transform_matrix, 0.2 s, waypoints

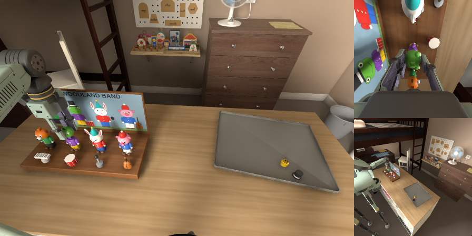R 619 432 919, 0 0 -100, -100 0 0, 35. Base. Head 5 42. Camera 239 7 1352, 74 6 -67, 9 -100 0
matrix: -0.002 -1.000 -0.004 0.619 -1.000 0.002 0.000 0.432 0.000 0.004 -1.000 0.919; gripper: 0.035
base: 0.000 0.000 0.000
head: 0.086 0.733

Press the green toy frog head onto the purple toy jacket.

matrix: -0.003 -1.000 -0.001 0.620 -1.000 0.003 0.002 0.432 -0.002 0.001 -1.000 0.916; gripper: 0.026
head: 0.101 0.734
